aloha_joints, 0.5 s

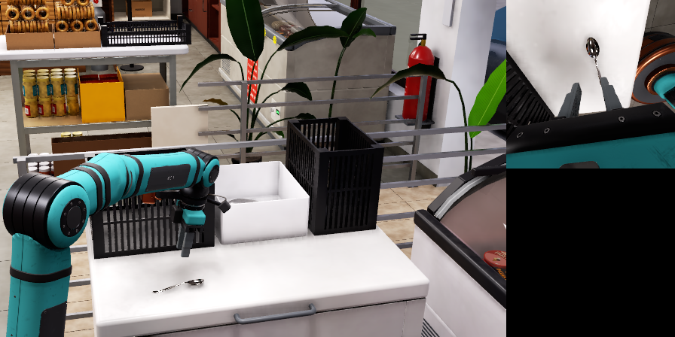R joints -4 8 98 8 80 -137, 701 80 888, -13 13 -98, -65 -76 -2, 34. Camera -586 -835 1756, 81 45 -38, 50 -87 3
[-0.076, 0.143, 1.714, 0.144, 1.402, -2.389, 0.31]

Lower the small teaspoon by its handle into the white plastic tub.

[-0.084, 0.121, 1.816, 0.142, 1.348, -2.425, 0.31]
